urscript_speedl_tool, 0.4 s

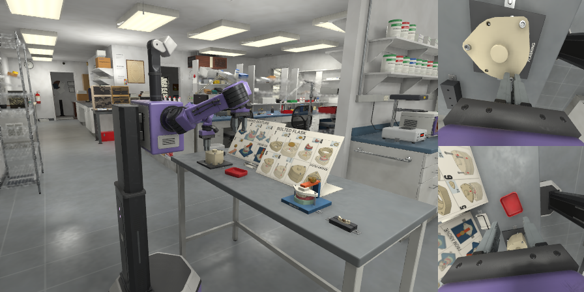R 113 209 1358, 0 100 0, -84 0 -55, 50. L -75 376 1605, 0 100 0, -84 0 -54, 9. Base. Camera 471, 0 22 98, 100 -1 0

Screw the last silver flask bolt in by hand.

speedl(in_tool([0.000, 0.000, 0.000, 0.00, 0.00, 0.00]), a=5) # right
rq_move(119) # right
speedl(in_tool([0.000, 0.000, 0.000, 0.00, 0.00, -0.52]), a=5) # left
rq_move(210) # left
set_base([0.000, 0.000, 0.000])
